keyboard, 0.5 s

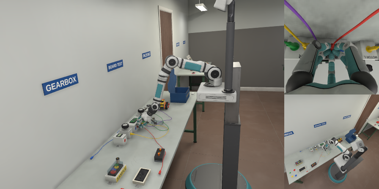R -87 793 1723, -64 76 15, -73 -53 -43, 8, tips 0 -16 146, 17 1 145, 6 8 143, -6 8 143, -9 -4 142. Base. Camera 843, -2 28 96, 100 8 0

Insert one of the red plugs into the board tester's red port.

> a4 w2 i3 j9 x8 thumb 0 9 -7 index -13 4 -10 middle -7 -9 -10 ring 7 -10 -10 little 12 4 -9
